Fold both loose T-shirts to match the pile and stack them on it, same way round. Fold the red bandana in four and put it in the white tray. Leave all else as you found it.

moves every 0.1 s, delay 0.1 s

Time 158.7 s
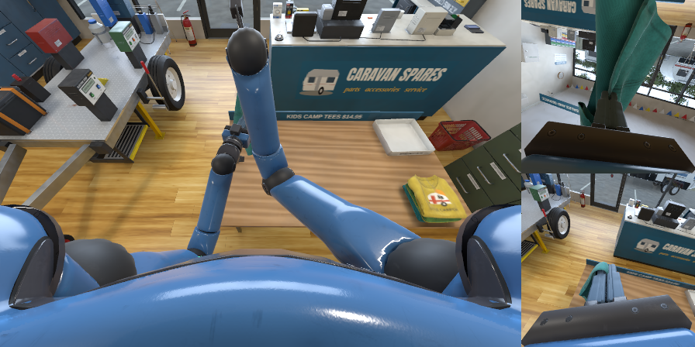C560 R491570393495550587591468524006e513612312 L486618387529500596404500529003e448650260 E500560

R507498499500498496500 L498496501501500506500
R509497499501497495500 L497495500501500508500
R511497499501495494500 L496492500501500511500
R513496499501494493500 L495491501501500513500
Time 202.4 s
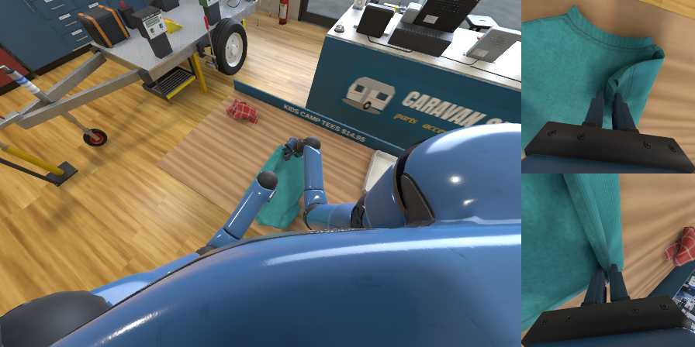C562 R534697397464580548431442544018e549647289 L500697326490599510417486554020e460646256 E482562

R501503499
L501500500
R502502498 L502499500
R504502497 L503499498
R506502496500500499500 L505499497
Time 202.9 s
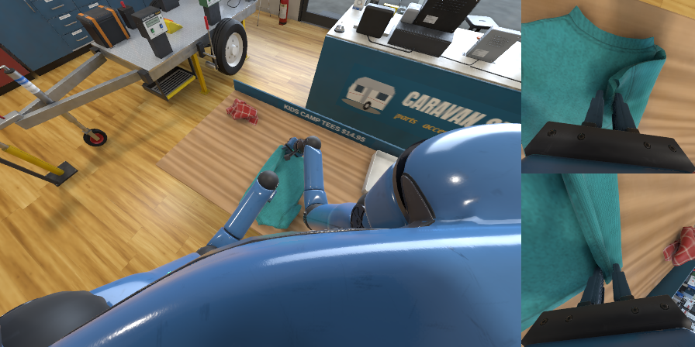C562 R534696397464580548431442544019e549647289 L501697326490599510417486553020e460646256 E482562

R507501496 L507500496
R507501495 L508499496
R508501495 L508499495
R509500494 L509499495
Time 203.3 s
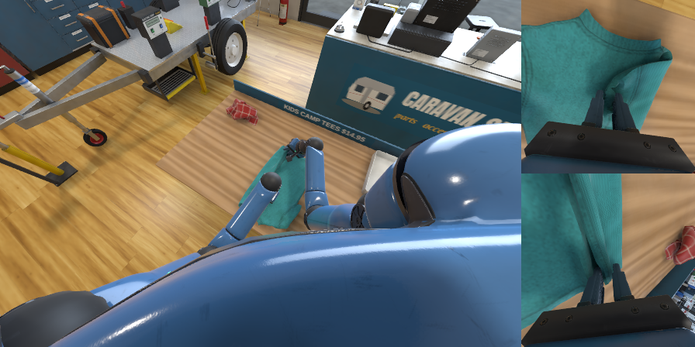C562 R537696395464580548431443544019e549648287 L503696324490599510417486554020e461646255 E482562

R509499494 L508499495
R506499496 L505499497
R502500499
L500500499
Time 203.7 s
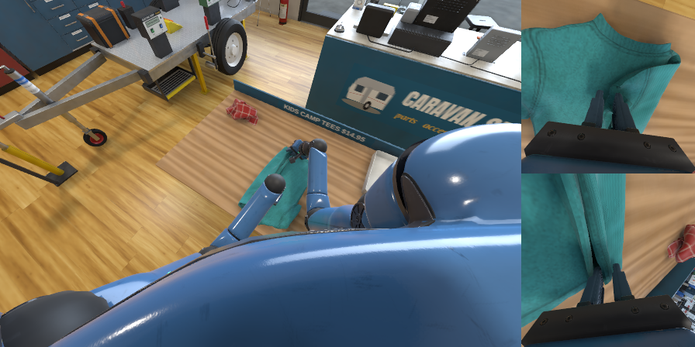C562 R540696393464580548431443544020e549648285 L506696323490599510417486553020e462646255 E482562

hold
hold
hold
R502495499499500498500 L500495500500500499500
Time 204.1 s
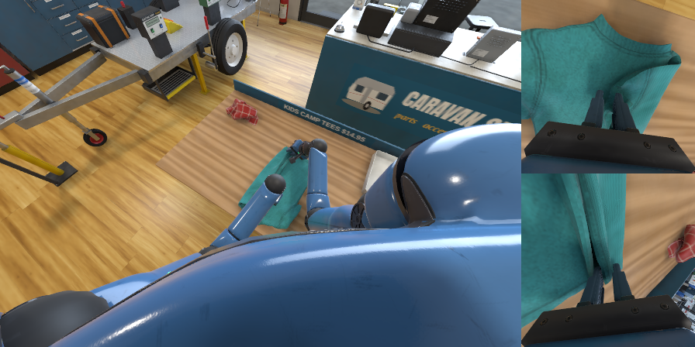C562 R540696393464580548431443544020e550648285 L507696322490599510417486553020e462646255 E482562

R504490498497500496506 L501491500499500498508
R505485496495500493500 L501486499498500497500
R506482495494500491500 L501482499498500497512
R506482495493500489500 L501482499498500497500
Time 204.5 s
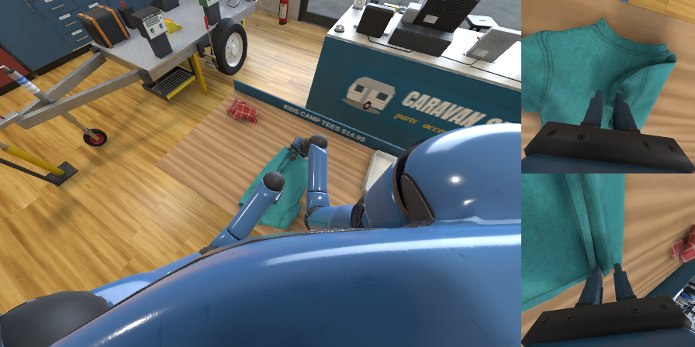C562 R542691391471585543426451547026e549648286 L507691322493599508416490554029e462646255 E482562

R505484496492500489510 L502485499498500497500
R504487497491500489500 L502487499498500497500
R504489496491499489500 L501488499498500497508
R504489496491499489500 L501490499498500497500
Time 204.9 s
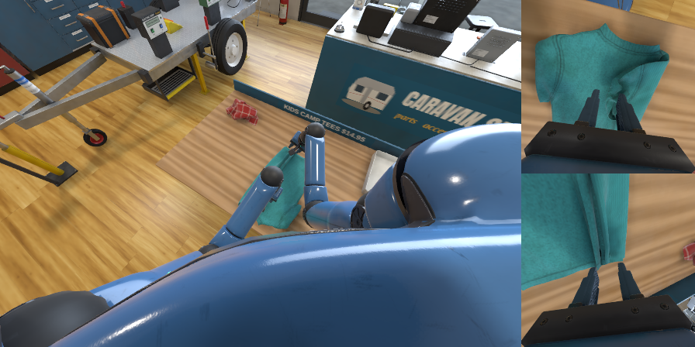C562 R544685390486594532420470552036e548647292 L508685322498600506416495554038e462645257 E482562

R504489496492500490500 L501490499
R503491496493500492500 L501491499499500498500
R501494498495500494500 L501494499
R500497499 L501497500
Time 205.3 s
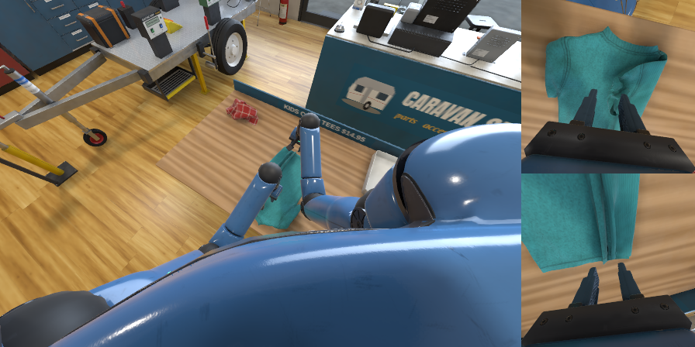C562 R546681388500598521417488554036e546644298 L508681321502600503416499554040e462645258 E482562

R500499499499500499500
hold
R500500500
hold
R497502502500500499500
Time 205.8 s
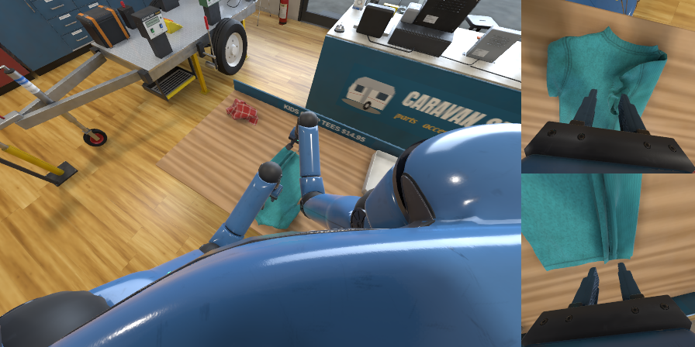C562 R546680388500598520416489554036e546644299 L508680321502600503416499554040e462645258 E482562

R493504504499499499490
R489507506498499498500
R486510507497500497483
R485511508497500497500
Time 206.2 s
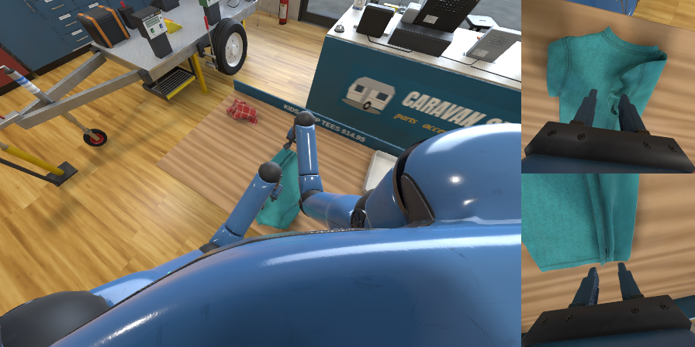C562 R543682389502598518416492553036e545643301 L508680321501600503416499554040e462645258 E482562

R486512507497500497479
R488514506497500498500
R491517505497500498500
R493518504
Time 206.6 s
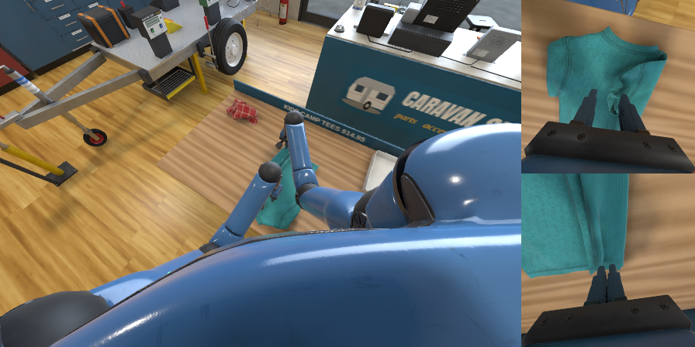C562 R537688392506599513416498554007e542641306 L508680321502600503416499554040e462645258 E482562

R495519502499500500500
R497516501499500501500
R499511501
hold
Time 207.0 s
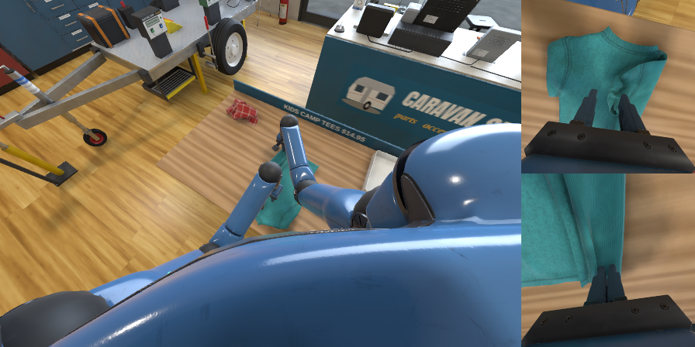C562 R534696394507599510416500554007e541639308 L508680321502600503416499554040e462645258 E482562

R500501500
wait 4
R500500500
hold
R500500500
hold
R500501500
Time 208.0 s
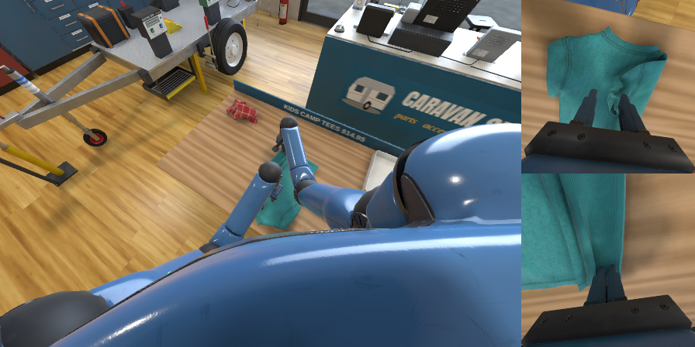C562 R534698394507599511416500554007e541639308 L508680321502600503416499554040e462645258 E482562

hold
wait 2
R499500500
R497500502
R496500503
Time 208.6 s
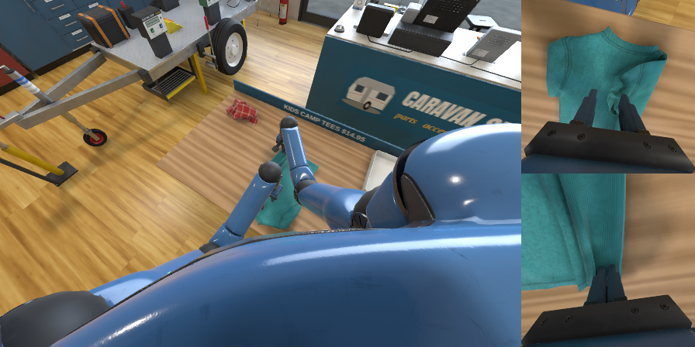C562 R534698394507599511416500554007e541639308 L508680321502600503416499554040e462645258 E482562

R495501503
R494502503
R495501503
R495502503
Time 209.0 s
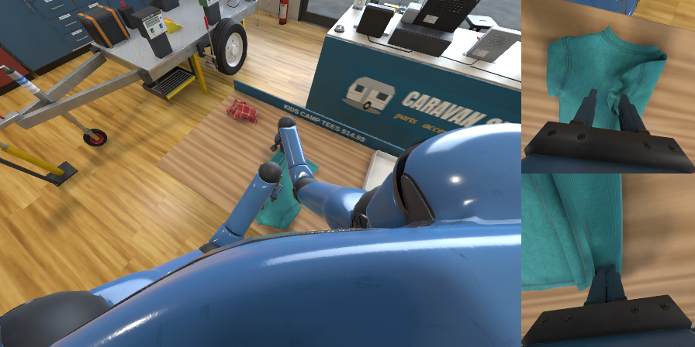C562 R532699396507599511416500554007e540638310 L508680321502600503416499554040e462645258 E482562

R495502503
R495502504
R495503503
R495502503
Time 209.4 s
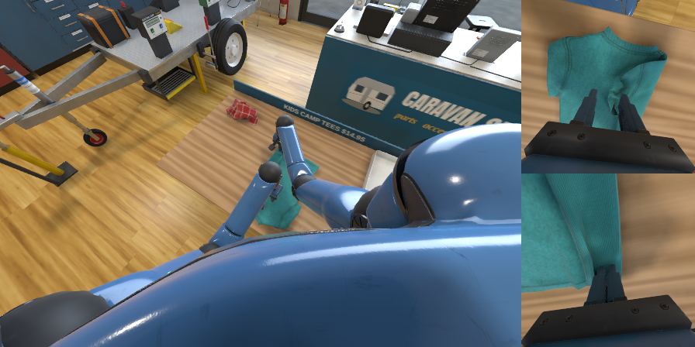C562 R530699397507599511416500554007e539637313 L508680321501600503416499554040e462645258 E482562

R494502503
R495502503
hold
hold
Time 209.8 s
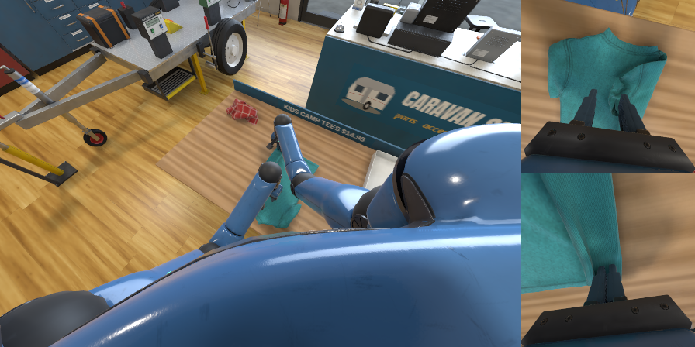C562 R528699398507599511416500554007e538636314 L508680321501600503416499554040e462645258 E482562

hold
R500495500
R500490500500500500507
R502484499
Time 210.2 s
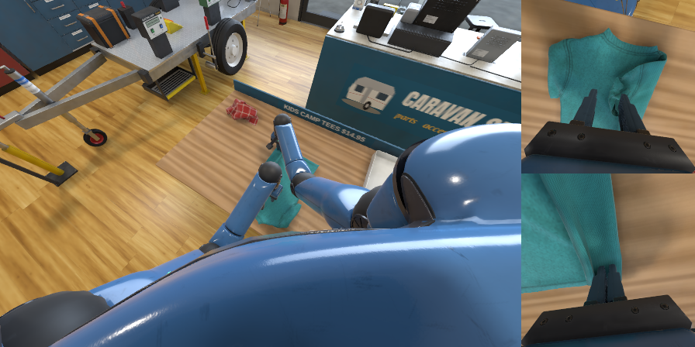C562 R528698398507599511416500554007e538636314 L508680321501600503416499554040e462645258 E482562

R505479496500500500515
R511479492
R517483489501500500506
R520486488501500499500
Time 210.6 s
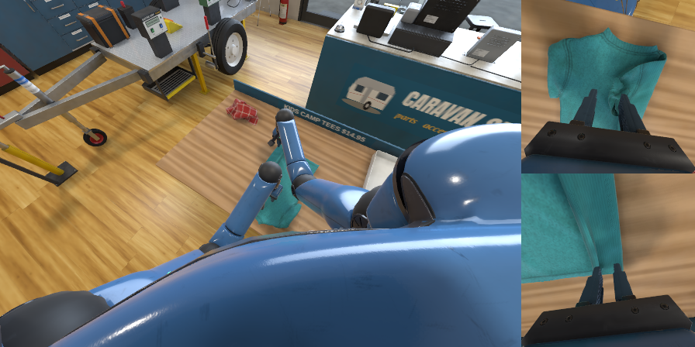C562 R530690397507599511415500553022e539637311 L508680321502600503416499554040e462645258 E482562

R521487488501500499508
R521488488
R520488488
R516490491500500499500
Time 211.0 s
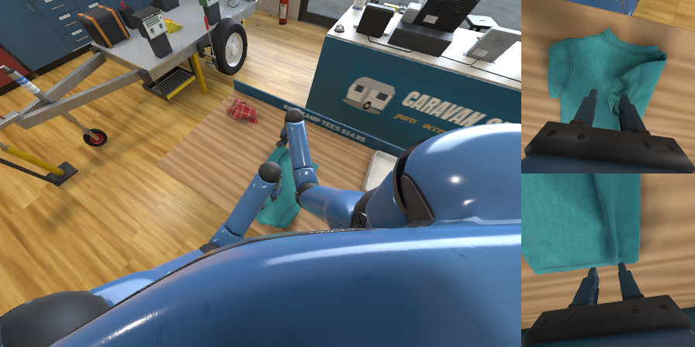C562 R539684391507599513416499553036e543641306 L508680321502600503416499554040e462645258 E482562

R511493493
R506497496
hold
hold
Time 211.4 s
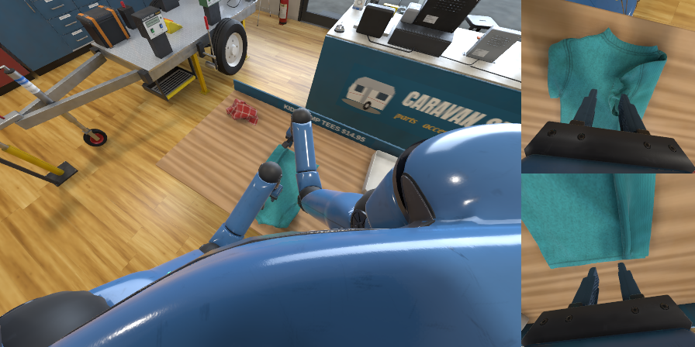C562 R544681388508599513415500553036e544642303 L508680321502600503416499554040e462645258 E482562

hold
hold
B495496500
B488490500
B479483500
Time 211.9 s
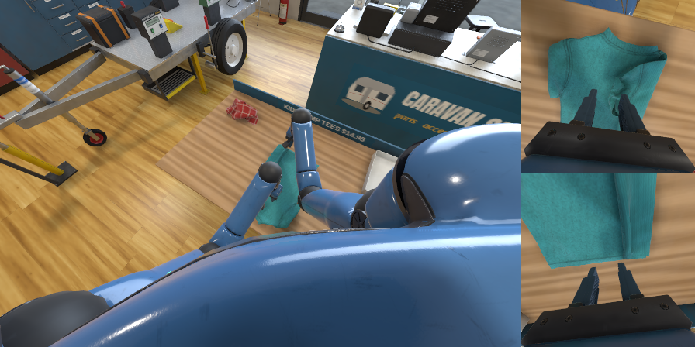C562 R545681388508599513416500553036e545642303 L509680321502600503416500554040e463645257 E482562

B473478500
B468474500
B466472500
B467472500
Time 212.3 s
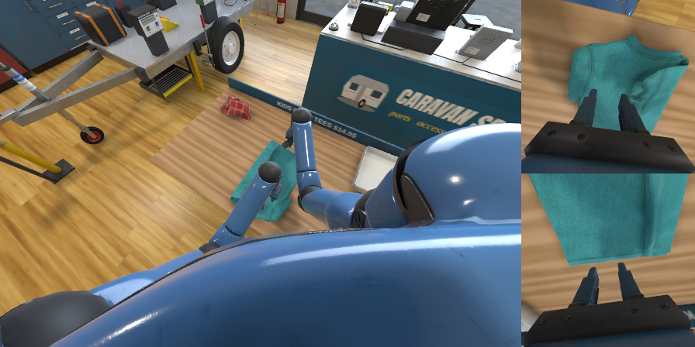C562 R544681388508599513416500554036e544642303 L508680321502600503416500554040e462645258 E482562

B470475500
B475480500
R498500501 L498500501 B482485500
B491492500
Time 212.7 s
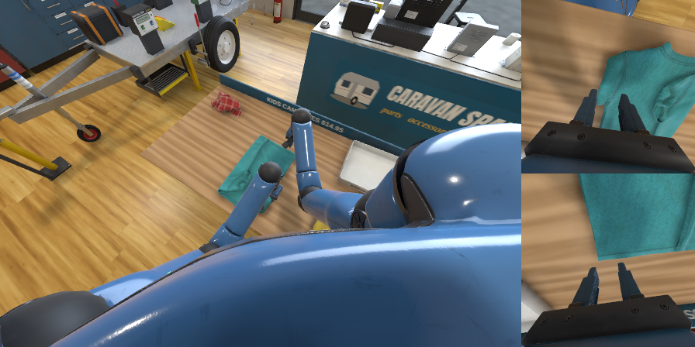C562 R544681388508599513416500553036e543642303 L508680321501600504416499554040e461645258 E482562

hold
hold
hold
hold
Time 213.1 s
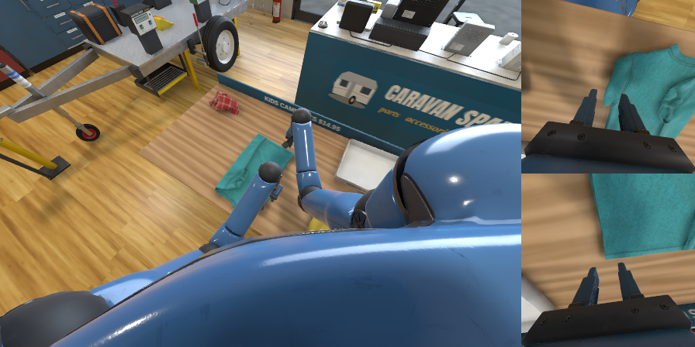C562 R544681388508599513415500553036e544642303 L508680321501600503416499554040e462645258 E482562

hold
hold
hold
hold
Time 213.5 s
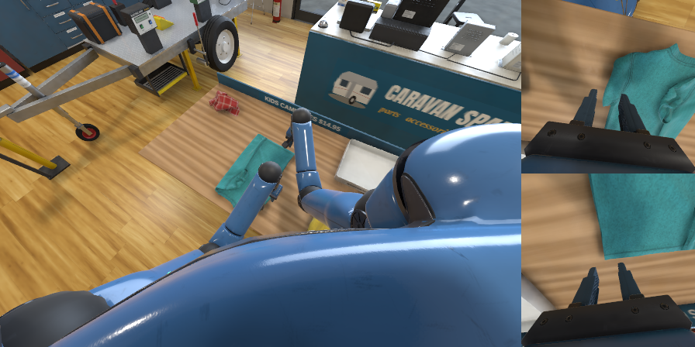C562 R544681388508599513416500553036e544642304 L508680321501600504416499554040e461645258 E482562

hold
R499503500499500501500 L497503497
R500506499498500501500 L495507494499500500500
R500509499497500502500 L492511491498500501500
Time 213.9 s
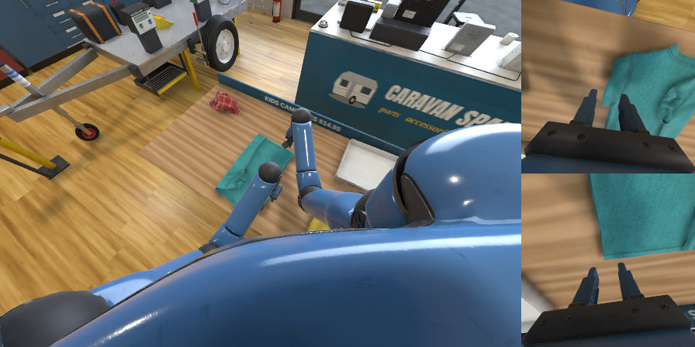C562 R544682388508599512415500553036e545642303 L508681321502600503416500554040e462645257 E482562

R499512500496500503500 L490514489498500501500
R499511500496500502500 L491513490498500501500
R499508499498500501500 L493509493
R499504499499500501500 L496504496
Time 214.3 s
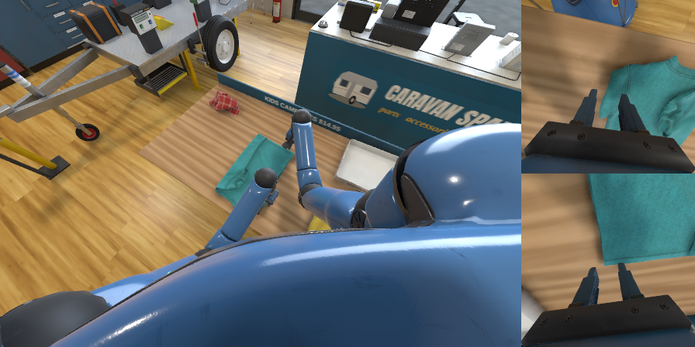C562 R544686388505600507416500553036e545641305 L504686317500600501416500554040e458647254 E482562

L499501499
hold
hold
hold
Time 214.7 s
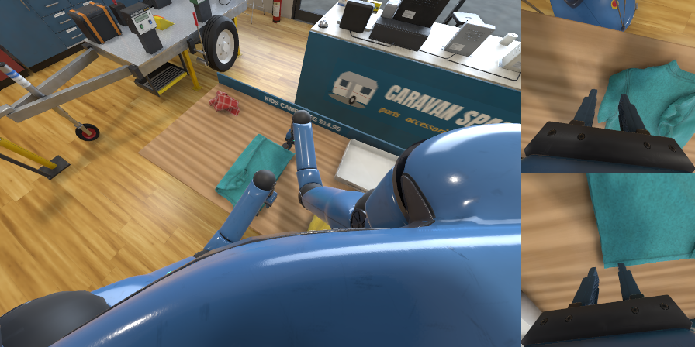C562 R544687388504600506416500554036e545641306 L503687316500600500416500554040e458647253 E482562

hold
R500503500 L500503500
R500507500 L500507500
R501512500 L499512500
R501515500 L499515500
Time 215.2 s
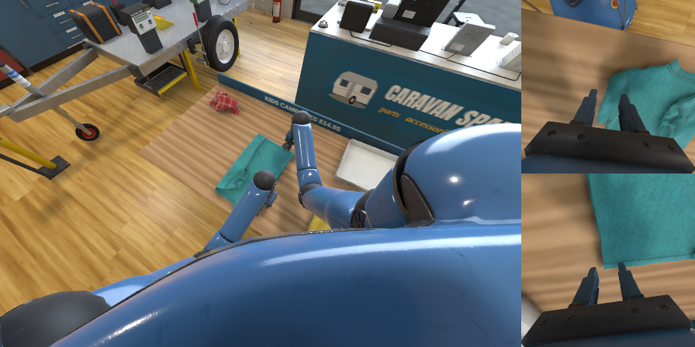C562 R544689388504600506416500554036e545641306 L503689316500600500416500554040e458647252 E482562

R500516500 L499516500
R500515500500501500500 L499515500
R500512500 L499512500
R500509500 L499509501
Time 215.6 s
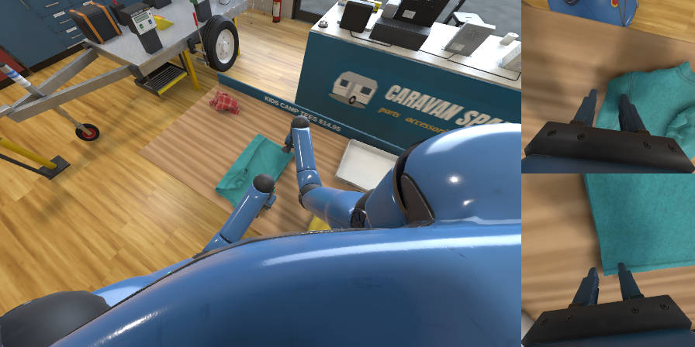C562 R544696388504600506416500554036e545641305 L503696316500600500416500554040e457648251 E482562

hold
L500501500
hold
hold
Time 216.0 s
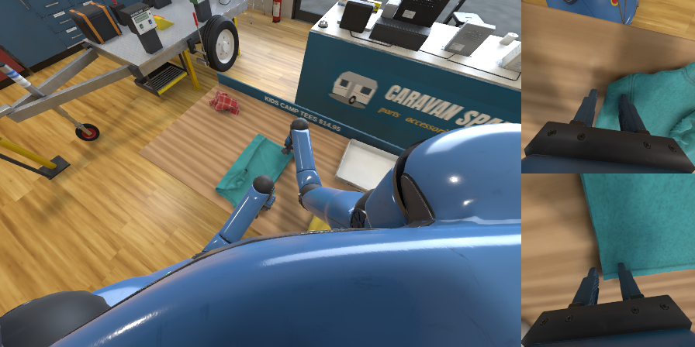C562 R544698388504600506416500554036e545641305 L502698316500600500416500554040e456648251 E482562

hold
hold
R501500499 L501499500
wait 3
R500500500 L500500500
R500501500 L500501500
